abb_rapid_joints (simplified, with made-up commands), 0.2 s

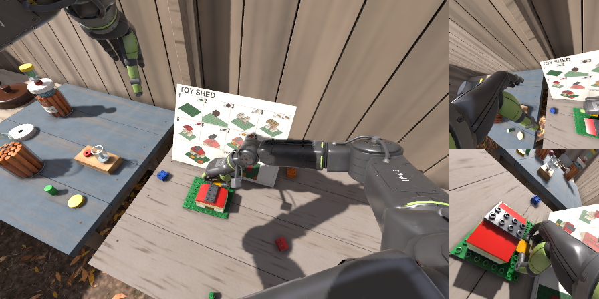R joints 57 39 -89 90 73 -36 -10, 461 -91 7, -5 1 -100, 51 86 -2, 16, tips 18 25 107, 18 67 108, 7 45 63, -10 42 56, -21 41 51. L joints 104 24 -74 94 -111 97 -114, 528 56 431, 0 0 -100, -100 0 0, 96, tips 15 12 123, 21 -106 124, 4 -106 125, -13 -107 122, -28 -104 102. Torso joints 429. Base. Camera 97 -21 654, 62 -17 -77, -26 -96 0
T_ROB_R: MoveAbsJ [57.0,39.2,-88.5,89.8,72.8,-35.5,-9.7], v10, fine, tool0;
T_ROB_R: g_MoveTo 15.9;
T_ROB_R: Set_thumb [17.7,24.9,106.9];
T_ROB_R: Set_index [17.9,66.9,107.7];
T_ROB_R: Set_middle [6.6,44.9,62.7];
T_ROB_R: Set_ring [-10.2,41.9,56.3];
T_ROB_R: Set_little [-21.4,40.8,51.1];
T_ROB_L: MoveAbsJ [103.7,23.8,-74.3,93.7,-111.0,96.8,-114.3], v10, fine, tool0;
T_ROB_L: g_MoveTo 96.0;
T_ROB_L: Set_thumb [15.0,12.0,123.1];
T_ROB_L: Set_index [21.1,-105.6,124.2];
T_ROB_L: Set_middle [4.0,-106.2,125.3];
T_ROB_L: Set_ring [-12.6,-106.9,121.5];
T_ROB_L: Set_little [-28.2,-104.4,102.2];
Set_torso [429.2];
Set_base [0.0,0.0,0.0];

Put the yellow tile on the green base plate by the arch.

T_ROB_R: MoveAbsJ [57.0,39.5,-88.5,90.0,73.4,-35.6,-10.6], v10, fine, tool0;
T_ROB_R: g_MoveTo 0.9;
T_ROB_R: Set_thumb [18.1,36.8,102.5];
T_ROB_R: Set_index [19.3,55.3,102.1];
T_ROB_R: Set_middle [6.6,44.9,62.6];
T_ROB_R: Set_ring [-10.4,42.1,56.2];
T_ROB_R: Set_little [-21.0,40.8,50.9];
Set_base [0.0,0.1,0.0];
